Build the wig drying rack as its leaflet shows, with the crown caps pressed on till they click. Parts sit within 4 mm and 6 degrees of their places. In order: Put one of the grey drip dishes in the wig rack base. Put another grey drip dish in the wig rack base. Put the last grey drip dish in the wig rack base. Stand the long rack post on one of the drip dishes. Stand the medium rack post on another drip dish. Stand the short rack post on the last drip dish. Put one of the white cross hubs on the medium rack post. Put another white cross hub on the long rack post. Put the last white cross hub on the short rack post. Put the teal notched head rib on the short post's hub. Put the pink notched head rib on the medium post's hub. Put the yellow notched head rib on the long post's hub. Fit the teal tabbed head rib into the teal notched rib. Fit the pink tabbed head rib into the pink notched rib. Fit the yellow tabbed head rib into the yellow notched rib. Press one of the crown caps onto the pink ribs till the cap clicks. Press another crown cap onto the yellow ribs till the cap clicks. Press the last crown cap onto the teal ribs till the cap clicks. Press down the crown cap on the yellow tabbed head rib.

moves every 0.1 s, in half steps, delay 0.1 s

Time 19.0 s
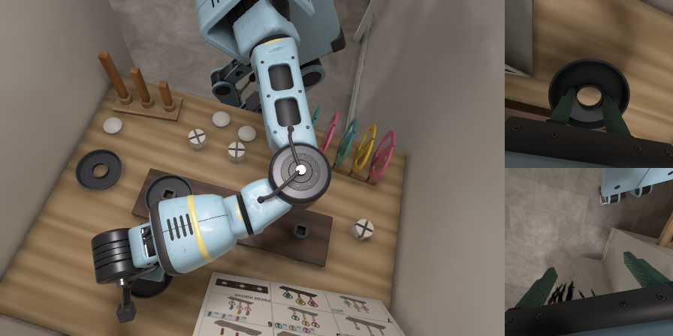C568 R432609516500600499521499402110e473573579 L461680273499600500400499509044e532626302

L571442552500472497500
L576458556500470497500e564538537
L578474559502468499500e571516540
L582498564503466498500e583498546
L582516564503466498500e588484552
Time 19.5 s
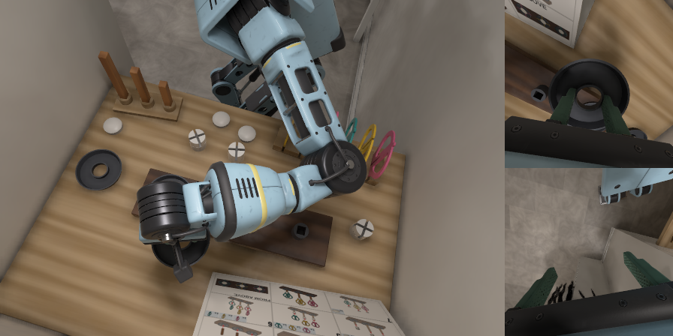C568 R432610516501600499521499402110e473573579 L481670288500600499402500480044e552633313

L576534561502468499500e585486559
L572548559503470500500e577502568
L565554552503472500500
L556554543500476500500
L537550527500484500500
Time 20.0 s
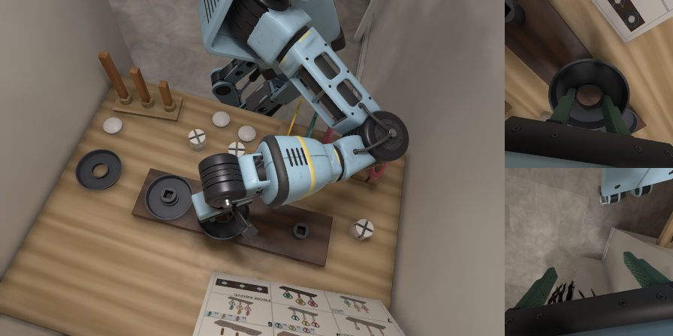C568 R432609516500600499521499402110e473573579 L498681302500600500410500455044e571634331

L518542514
L506524505502498499500
L501508502
hold
hold
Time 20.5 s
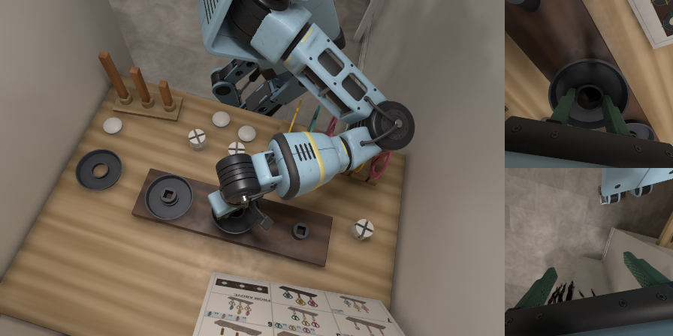C568 R432609516500600499521499402110e473573579 L502688305500600500413500451044e573636334

L499500498
L496502498
L495502496
L495502496
L496506498
L497508500
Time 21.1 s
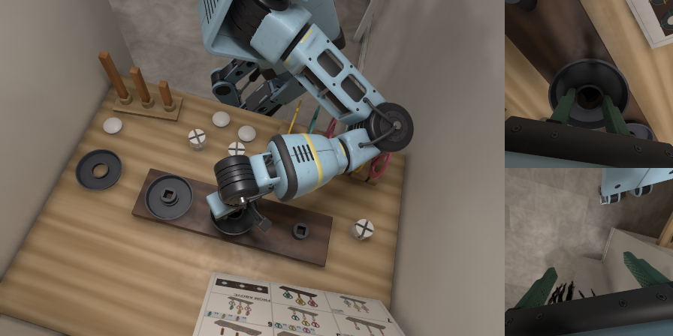C568 R432609516500600499521499402110e473573579 L501689304500600500413500451044e572636333

L500510500
L500512500
L500512500
L500500500
hold
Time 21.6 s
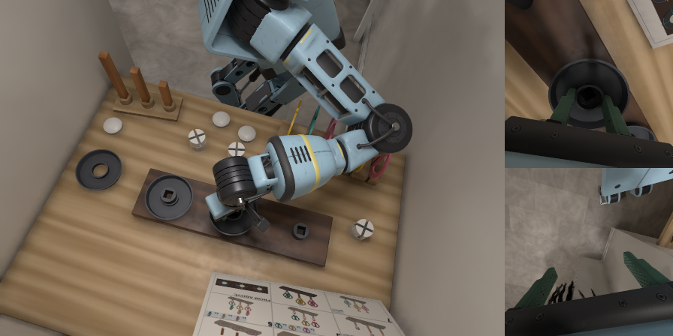C568 R432610516500600499521499402110e473573579 L501690304500600500413500451044e572636333

hold
hold
hold
hold
L500492500
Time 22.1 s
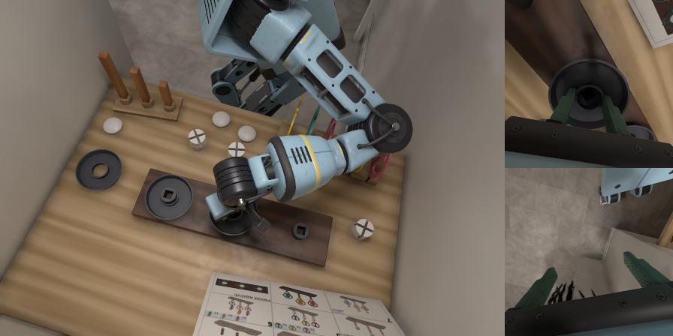C568 R432609516500600499521499402110e473573579 L501690304500600500413500451044e572636333

L500486500
L500488500
hold
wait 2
L500502500
L502504499
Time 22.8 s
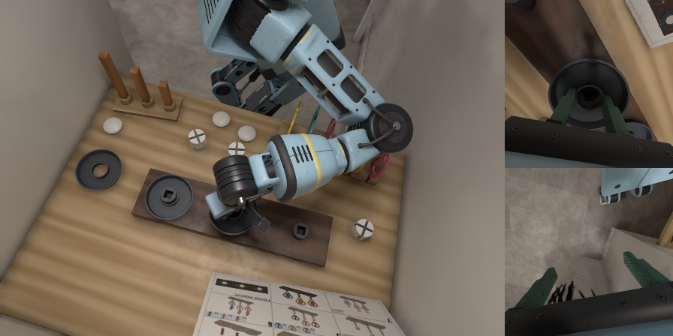C568 R432609516500600500521499402110e473573579 L501688304500600500413500451044e572636333

L503508500
L501510502
L500510500
L500510500
L500512500
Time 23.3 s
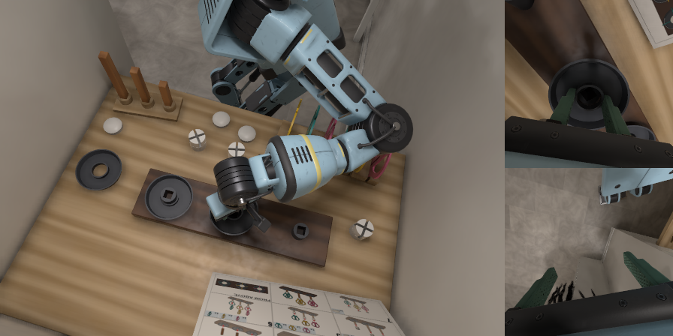C568 R432609516500600499521499402110e473573579 L501691304500600500413500451044e572636333

L500514500
L499512498
L499510498
L498510501
L498510501
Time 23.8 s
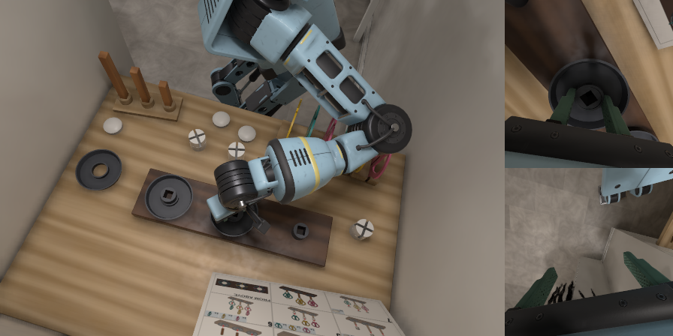C568 R432609516500600499521499402110e473573579 L501694304500600501413500451044e572637333

L498512501
L499512498
L499512498
L498510501
L498510501
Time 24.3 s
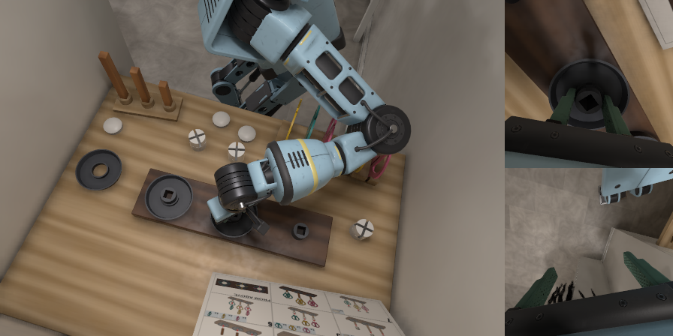C568 R432609516500600499521499402110e473573579 L501697304500600501413500451044e572637333

L499508498
L499508498
L500500500500500500500
hold
hold
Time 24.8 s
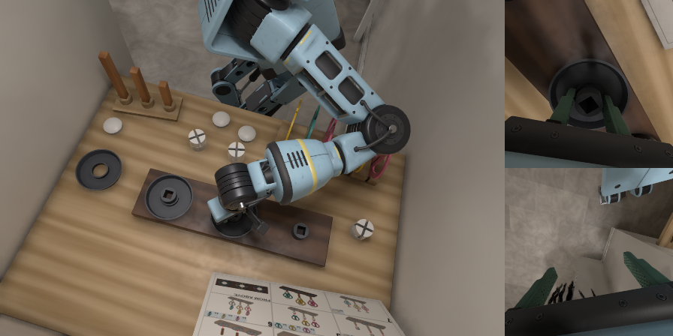C568 R432609516500600500521499402110e473573579 L501698304500600500413500451044e572637334

hold
hold
hold
L498500501500500500518
hold
hold
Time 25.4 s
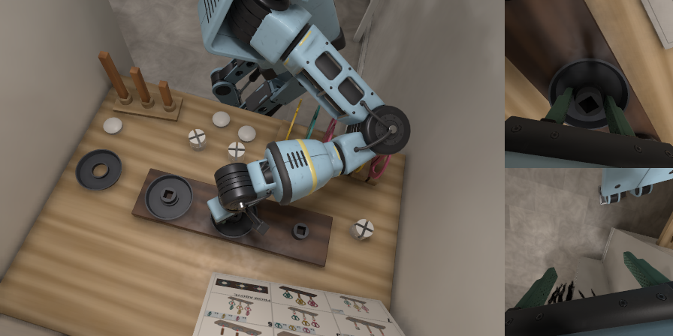C568 R432609516500600500521499402110e473573579 L501698304500600500413500451062e572637334

hold
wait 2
L500478500500500500506
L497454500
L478444507500504500500
L455446516500508500500
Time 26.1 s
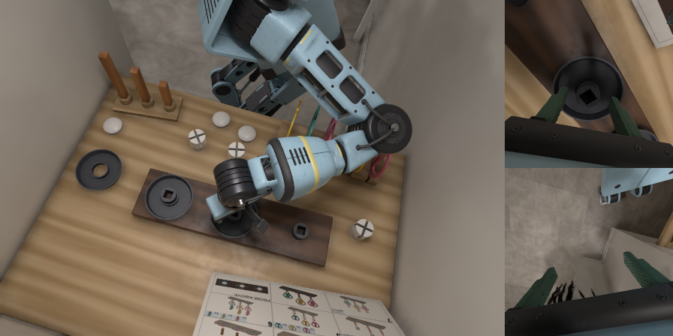C568 R433609516500600499521499402110e473573579 L499690305500600500412500452068e571636332

L430458524500512500500
L411474528500514500500
L404484531502516499500
L402488532500516500500
L402492532500516500500
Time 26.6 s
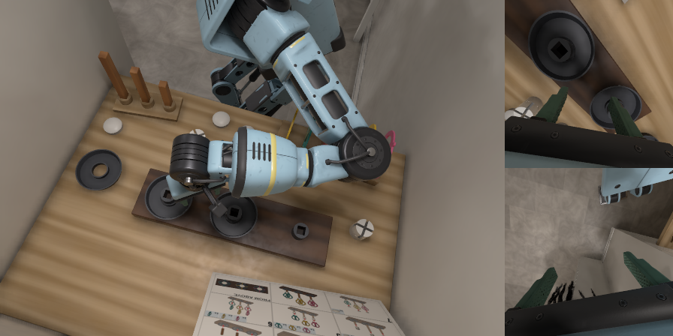C568 R432609516500600500521500402110e473573579 L473682313500600500406500465068e553632313

L402496532500516500500
L403502534501516502500
L402506532501516502500
L402510532501516502500
L402514532501516502500
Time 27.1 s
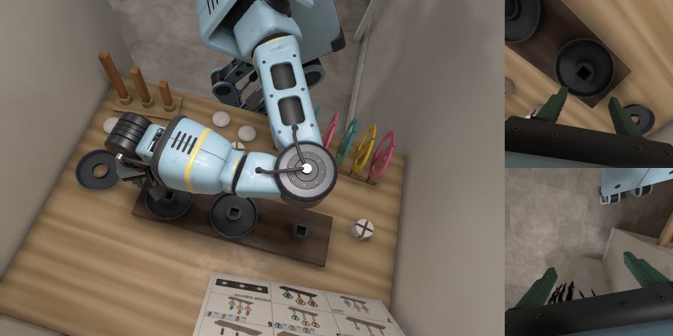C568 R432609516500600500521500402110e473573579 L450683321501600500402501478068e522614299

L402518532501516502500e365424492
L402520532501516502500e369442507
L402522532501516502500e373462519
L402522532500516503500e383476526
L406522531500516503500e396486531
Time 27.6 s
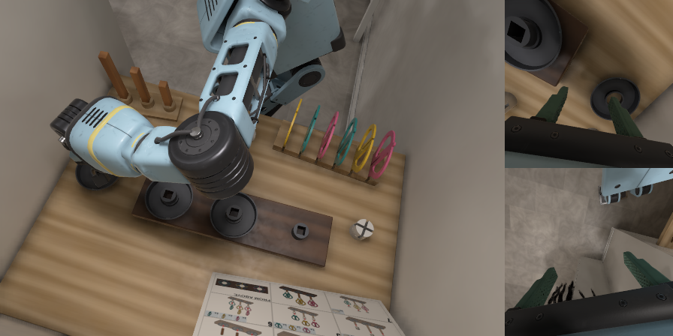C568 R432610516500600500521500402110e473573579 L421690331500600500400500495068e486600302

L418522527501514502500e408500533
L446526517501510502500
L471532508
L491526501
hold
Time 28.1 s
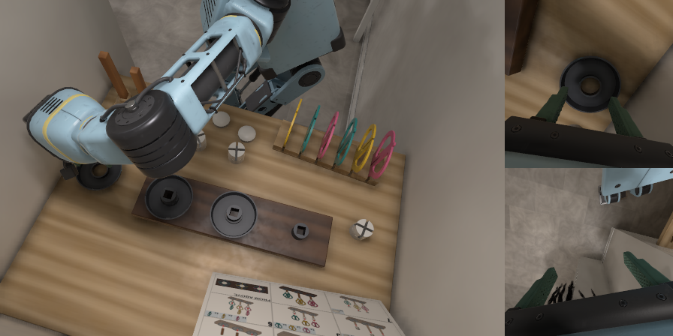C568 R432610516500600500521499402110e473573579 L410696334500600500400500501068e471601307

hold
hold
L503522500
L503542500
L502550499
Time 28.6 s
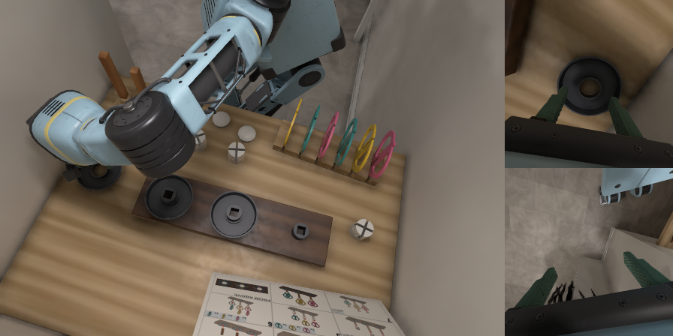C568 R432609516500600500521499402110e473573579 L411702334500600500400500501068e470603308

L499544498
L500526500
hold
hold
L501500502500500500460
L500500500500500500460
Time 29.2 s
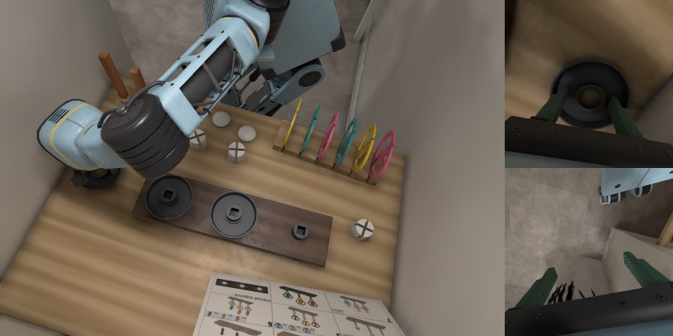C568 R432609516500600500521499402110e473573579 L411706334500600500400500501061e468605309

L500500500500500500460
L500500500500500500460
L500500500500500500490
L500500500500500500490
L500500500500500500490
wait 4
L503476498
L509452491
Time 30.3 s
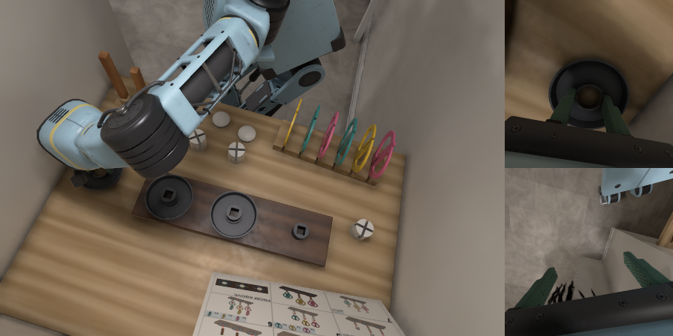C568 R432610516500600500521499402110e473573579 L411706334500600500400500501044e468604308

L524438472500498500500
L546436451
L560436439500496500500e598490465
L563438434499494498500e604504469
L565448430500494497500
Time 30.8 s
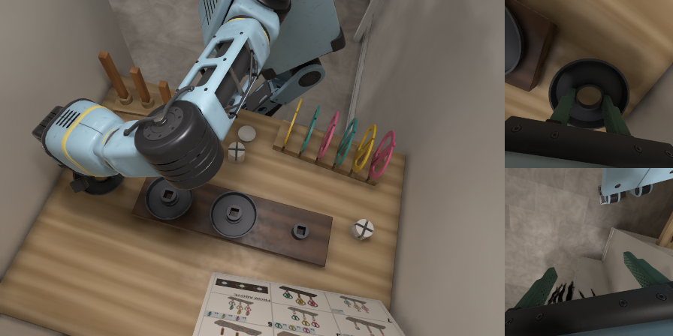C568 R432610516500600499521499402110e473573579 L423688321499600500400499498044e490601300

L567460426
L572478423500496500500
L575492420499494498500
L573502424499494498500
L567508429499494498500
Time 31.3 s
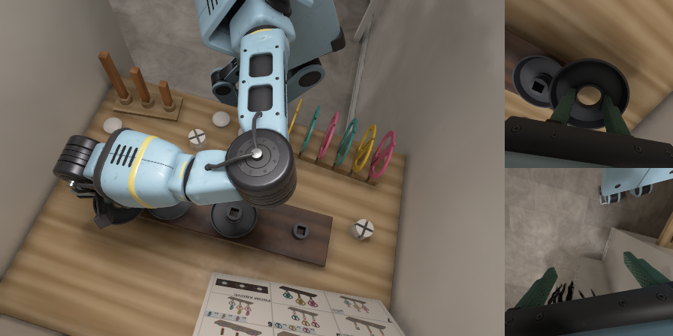C568 R432609516500600499521499402110e473573579 L440682302500600500400500493044e518611298

L554510441
L538508457500498500500
L521504477500498500500
hold
hold
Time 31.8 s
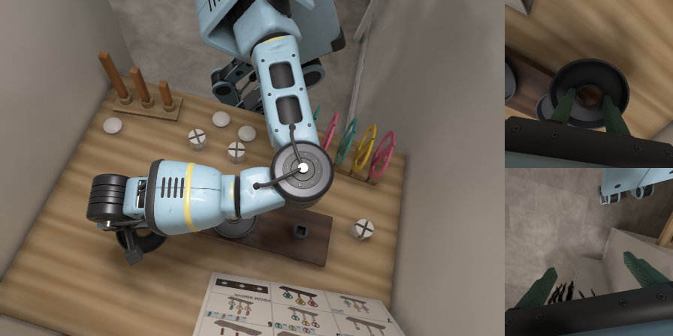C568 R432609516500600499521499402110e473573579 L451684291500600501400500491044e527618300

hold
hold
B498497503
B496491507
B493485512
